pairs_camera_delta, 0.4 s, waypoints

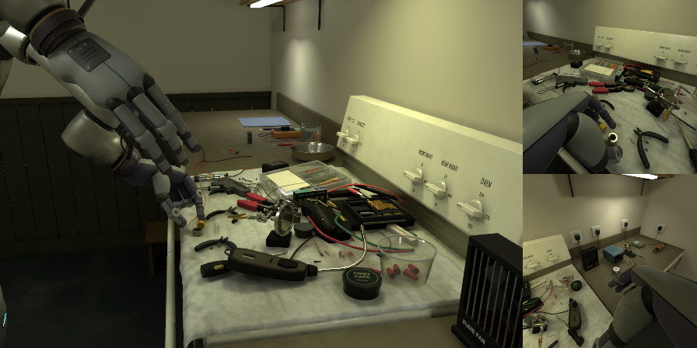R -137 -52 588, 29 68 67, 69 34 -64, 106, tips 16 -12 136, 28 115 137, 6 116 138, -18 116 134. L -145 86 898, 49 86 -14, -53 17 -83, 12, tips 16 -27 137, 25 -74 138, 5 -37 98, -11 -30 88. Camera 390, 0 -95 -30

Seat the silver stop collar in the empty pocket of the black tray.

R: position x=+0 y=+0 z=+0 | L: position x=+0 y=+1 z=+5 rotation rx=+0.4 ry=+0.5 rz=+1.1 thumb thumb_x=+0 thumb_y=+0 thumb_z=+0 index index_x=+0 index_y=+0 index_z=+0 middle middle_x=+0 middle_y=+0 middle_z=+1 ring ring_x=+0 ring_y=-1 ring_z=+1
